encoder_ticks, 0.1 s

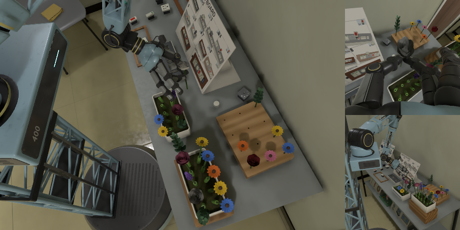R joints -47 71 16 124 69 -73 89, 451 309 261, 76 -27 -59, -22 -96 15, 0, tips 0 -12 176, 30 100 173, 0 11 178, -30 100 174. Torso joints 885. Camera 568 -251 1094, -16 42 -90, 99 4 -16
1513,2859,2236,3457,2838,1217,3056,0,0,-12,176,30,100,173,0,11,178,-30,100,174,885

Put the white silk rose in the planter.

1481,2909,2269,3409,2934,1191,3064,0,0,-8,174,30,100,173,0,3,175,-30,100,174,885
